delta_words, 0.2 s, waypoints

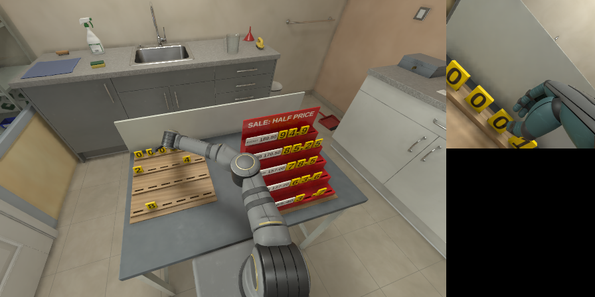R -253 619 638, -8 97 24, -28 -25 93, 17, tips 12 24 104, 17 54 105, 3 54 105. Base. Head -17 46. Camera 699, 0 72 70, 100 0 0

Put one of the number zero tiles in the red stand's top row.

R left 7 down 6 away 8 tipaway 0 open 1t500500500i500501500m500500500 E500500
